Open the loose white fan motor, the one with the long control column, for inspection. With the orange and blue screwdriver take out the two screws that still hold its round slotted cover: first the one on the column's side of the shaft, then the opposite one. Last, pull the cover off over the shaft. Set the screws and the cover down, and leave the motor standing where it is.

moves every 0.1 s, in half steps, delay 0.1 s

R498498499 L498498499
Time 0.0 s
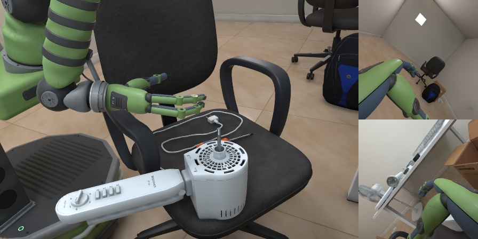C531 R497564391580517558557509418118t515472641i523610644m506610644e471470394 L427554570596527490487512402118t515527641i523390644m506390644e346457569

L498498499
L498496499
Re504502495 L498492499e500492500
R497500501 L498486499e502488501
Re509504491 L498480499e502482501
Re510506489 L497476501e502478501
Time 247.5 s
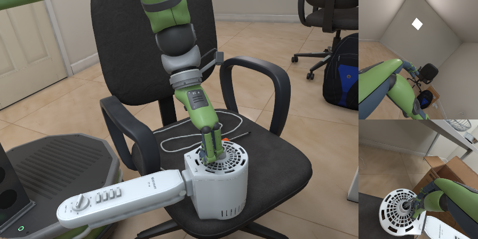C531 R508596376498599511529511405006t515533646i523558644m506551634e472448378 L428491570596527490487512402118t515527641i523390644m506390644e346395570

R498504499m500504505
R498504499t499499500m500504505
Rm500503504
hold
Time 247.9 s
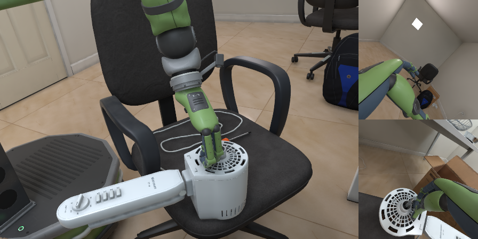C531 R508597376498599511529511405009t515532646i523558644m506556641e473449378 L428491570596527490487512402118t515527641i523390644m506390644e346395570

Rt499500500
Rt499501500i499501500
hold
Rt500502500i499502500
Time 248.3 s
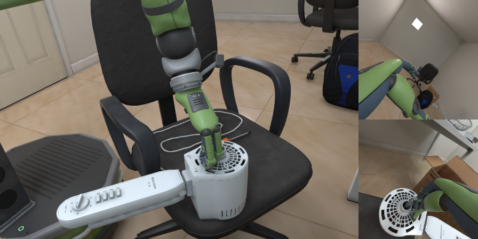C531 R508597375498599511529511405011t514531646i523557644m506557643e473450378 L428491570596527490487512402118t515527641i523390644m506390644e346395569

Rt502507500i500491501m500491500
Rt503511499i502491500
Rt504515499
Rt503518498
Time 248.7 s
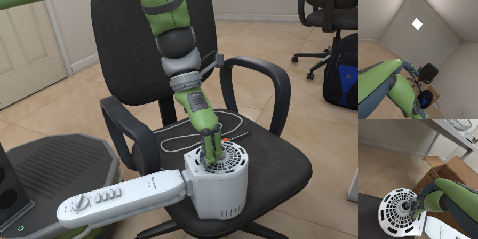C531 R507597376498599511529511405002t516534646i524552645m506550643e472449378 L427491570596527490487512402118t515527641i523390644m506390644e346395569

Rt502518498
Rt499518498m501499501
Rt497517498m501498501
Rt495516497m501498501
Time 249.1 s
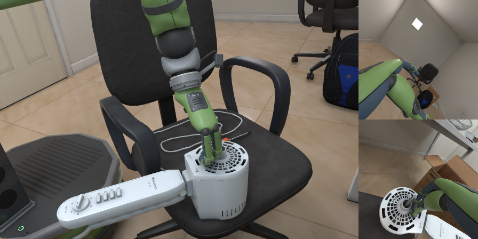C531 R507597376498599511529511405000t517538646i525552644m506549644e473450378 L427491570596527490487512402118t515527641i523390644m506390644e346395569

Rt494514497m501498500
Rt494514497i499496499m500498498
hold
R500500496t509495502m499500499
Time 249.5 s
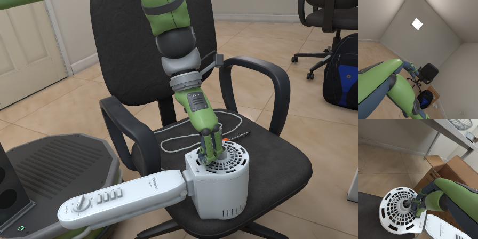C531 R507597376498599511529511405000t508540644i525551644m507549645e473450378 L428491570596527490487512402118t515527641i523390644m506390644e346395569

Rt512491502
Rt512491502
Rt513496501
R498498499t507502501m500499499
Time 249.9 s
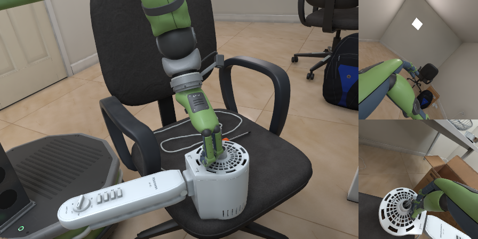C531 R508598376498599511529511405003t519531646i524549644m506549644e473450378 L428491570596527490487512402118t515527641i523390644m506390644e346395569

Rt500507500
Rt490513499
Rt489514497
Rt490514496m500500501
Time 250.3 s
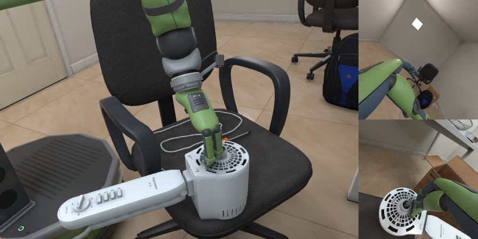C531 R508598376498599511529511405000t521535647i524549644m506548643e473450378 L428491570596527490487512402118t515527641i523390644m506390644e346395569

R499498497t491516495m499500501
Rt493517496
hold
Rt512497503m501498499
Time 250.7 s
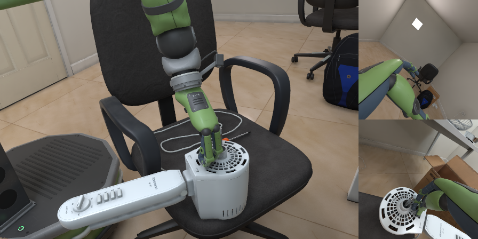C531 R508597376498599511529511405000t506543643i525551645m505551645e473450378 L427491570596527490487512402118t515527641i523390644m506390644e346395570

Rt511497503
Rt512499502
Rt513508500m500498499
Rt511515499
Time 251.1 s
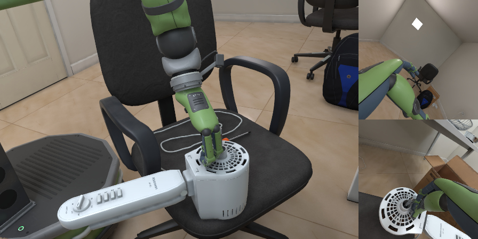C531 R508597376498599511529511405000t517535646i525550644m506549644e473450378 L428491570596527490487512402118t515527641i523390644m506390644e346395569

Rt506520497m499498499
Rt498517497m499498498
Rt493506499m499497498
Rt493502500m500498499
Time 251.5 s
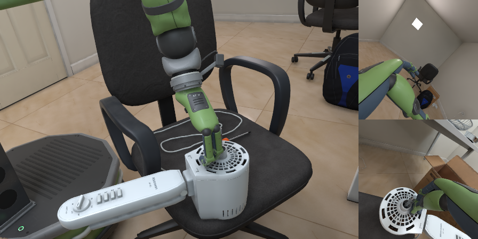C531 R508597376498599511529511405000t523541646i525552645m505548643e473450378 L427491570596527490487512402118t515527641i523390644m506390644e346395569

Rt491502500m501500500
Rt488504499m502501502
Rt489507498m503503503
Rt490512497m502503503
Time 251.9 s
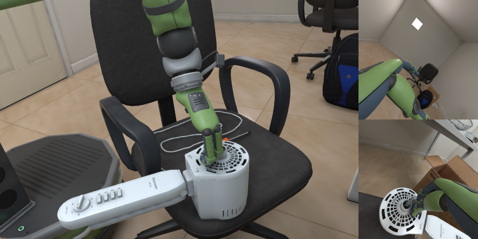C531 R508597376498599511529511405000t516535647i524551645m507548644e473450378 L428491570596527490487512402118t515527641i523390644m506390644e346395569

Rt495518496
Rt504520496m498502500
Rt504507499i499499499m499501500
R502498496t502495501i500500499m500499500
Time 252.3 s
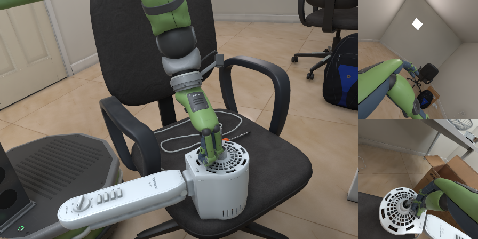C531 R508597376498599511529511405000t507543644i525551645m507552645e473450378 L427491570596527490487512402118t515527641i523390644m506390644e346395569

R502496496t502493501i500501500m500499501
Rt502494501i501502501m500499501
R500496500t501495500i501503501
R499496502500500500500t502495500i501504500m500496497
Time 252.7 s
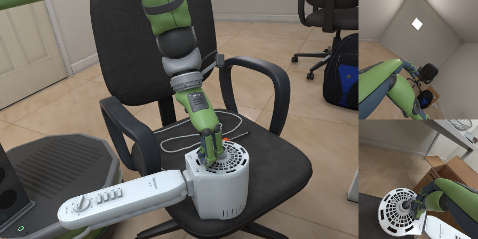C531 R508597375498599511529511405001t508536645i525552645m507551646e473449378 L428491569596527490487512402118t515527641i523390644m506390644e346395569

Rt504490501i497504500m498480465
Rt506488501i493503499m498480452
Rt505491501i492500500m499489458
Rt501499499m500499470
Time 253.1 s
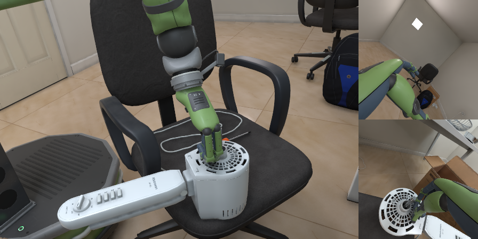C531 R508597376497599511529511405004t514525646i521556644m505532608e473449378 L428491570596527490487512402118t515527641i523390644m506390644e346395569

R498498499i497499500m500504485
Rm501500492
Rm501498495
Ri499500500m501499494
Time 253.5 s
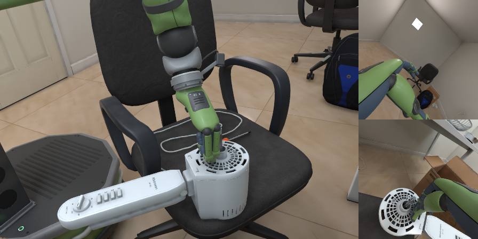C531 R508597376497599511529511405001t515528646i516555644m506534588e473449378 L428491570596527490487512402118t515527641i523390644m506390644e346395569

R498498499498500499500m501502496
R498500499492500498500t499497500m501501496
R498500499487500496500
R497502501487500496500m500500498
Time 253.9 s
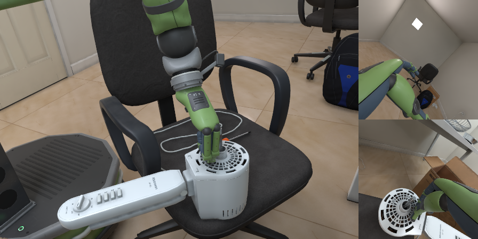C531 R508597375498600510529510405001t516529646i516555644m507535585e473449378 L428491570596527490487512402118t515527641i523390644m506390644e346395570

Rm500500498
Rt499498499
hold
hold
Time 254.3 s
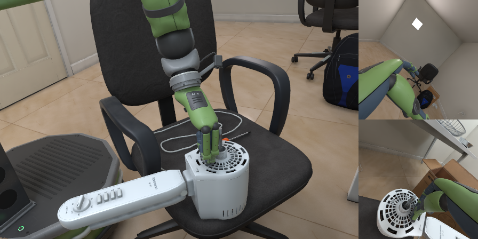C531 R508597375499600504529504404001t515529646i516555644m507535584e474451379 L428491570596527490487512402118t515527641i523390644m506390644e346395570

hold
R500500500t499501499i499496500
Rt499504498i499494499
R499500502t499499499i500494500
R499498502i500493499
Ri500492499
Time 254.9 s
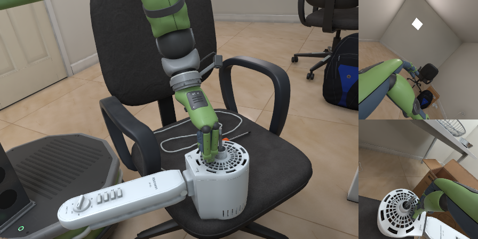C531 R508597375500600504529504404000t516531646i515552645m507535584e474451379 L427491570596527490487512402118t515527641i523390644m506390644e346395570

Rt500503499i501495498m500499497
Rt500507499i502493496m500500496
Rt500510500i502491496m500499496
Ri501491496m500499496
R498500499m500499496
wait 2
R497488501
R496478500e494484495
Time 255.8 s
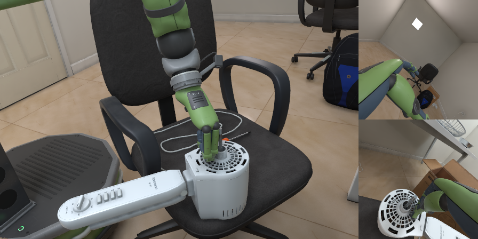C531 R508597375500600504529504404000t516532646i515551644m506534582e474451379 L428491570596527490487512402118t515527641i523390644m506390644e346395570

R496464500
R496460500
R498468499t499505499m500500496
Rt499506499i501494498
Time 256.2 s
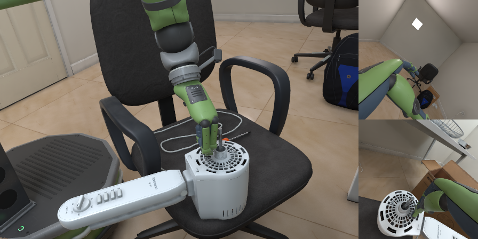C531 R508593376500600504529504404000t516535647i515547643m506534582e474447379 L428491570596527490487512402118t515527641i523390644m506390644e346395570

R498492499t499502499i500497501m500499500
Rt499500500i500500501m500499500
Rt499505499i501496498m500499498
R498498499t499510499i501492496
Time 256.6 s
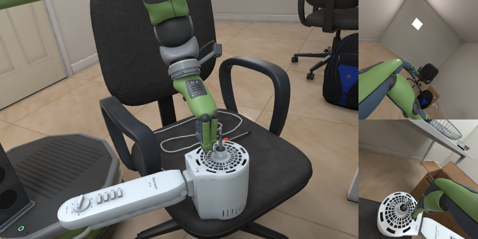C531 R508591375499600504529504404000t516534646i515547644m506534582e473445379 L428491570596527490487512402118t515527641i523390644m506390644e346395570

R498500499502502501500t499507499i501495497
R498502499505502503500t499500500i500501499
R499508497507504504500t499493500i500507500m500499500
R499512497t499492501i500508501
R498518499t499493500
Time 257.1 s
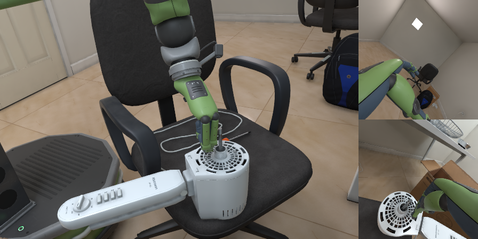C531 R508592375498600506528506404000t516533646i515549643m506534581e473445379 L428491570596527490487512402118t515527641i523390644m506390644e346395570

R500522500
R500520500
R497518501
R497512501
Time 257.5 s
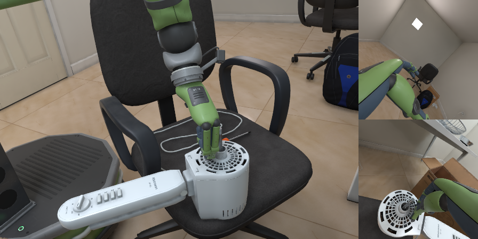C531 R508595375498600507527508404000t516529646i516555644m506534582e474448379 L428491570596527490487512402118t515527641i523390644m506390644e346395570

R498508499
hold
R498502499
hold
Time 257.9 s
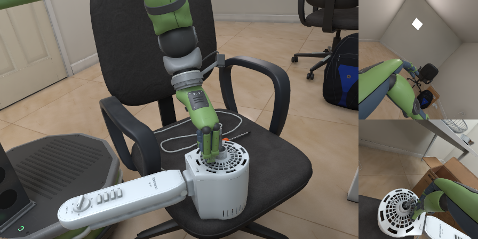C531 R508597375498600507527507404000t516529646i516555644m506534582e474450379 L428491570596527490487512402118t515527641i523390644m506390644e346395570

hold
hold
Rt499503499i499496500
Rt499504499i499495500
Rt499504499i500494500
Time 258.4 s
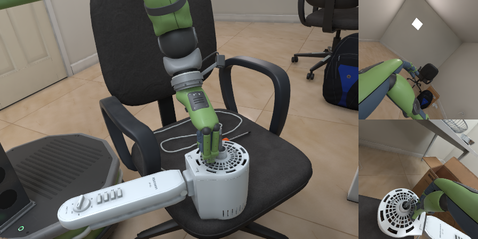C531 R508597375498600507527507404000t517531646i515554645m506534582e474450379 L428491570596527490487512402118t515527641i523390644m506390644e346395570

R497500501t498498499i500493499
Rt498498500i500491499
Rt499504500i501494497m500500498
Rt499510500i502492496m500500496
Rt499513499i502491495
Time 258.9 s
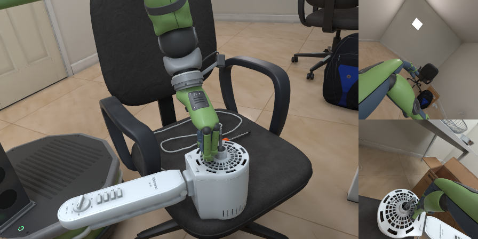C531 R508597375498600507527507404000t516531646i515550645m506534582e474450379 L428491570596527490487512402118t515527641i523390644m506390644e346395570

Rm500500496
Rt499510499m501500496
hold
Rm500500496
R498502499
hold
R497504501
R497506501m501500496
hold
R497506501
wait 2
R496502503495500497500t500507500i501494498m500500497
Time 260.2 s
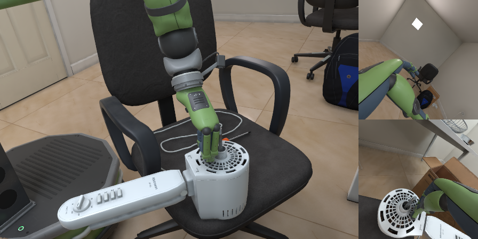C531 R508598375498600507527507404000t517532646i515550644m507534578e474450379 L427491570596527490487512402118t515527641i523390644m506390644e346395570

R496498503490500497500t500502500i500499500m500500499
R496498503490498497500t500499500i500501500m500500499
Rt500499500i500501500m500500499
R497500501496500498500t499497500i500502499m500500499
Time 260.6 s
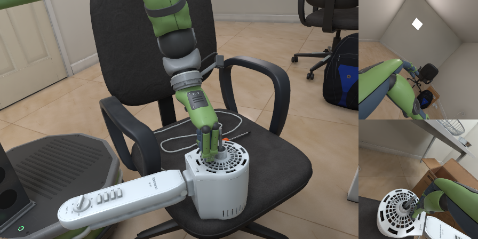C531 R508597375499600503527503404000t518532646i515552645m507534578e475451380 L428491570596527490487512402118t515527641i523390644m506390644e346395570

R498500499t499497500
Rt499495500i500503499
Ri500502500m500500499
Rt499495500
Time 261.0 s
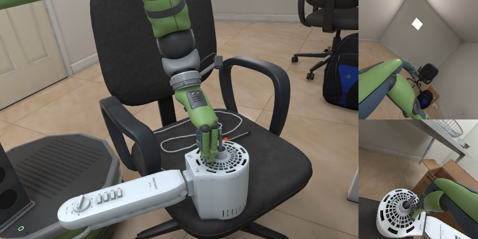C531 R508598375500600502527502404000t518530646i515554643m507534578e475452380 L428491570596527490487512402118t515527641i523390644m506390644e346395570

Rt498495500
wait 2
Rt497504499i499495500m500500502
Rt498505499i500495500m500500503
Rt498505499i500495500
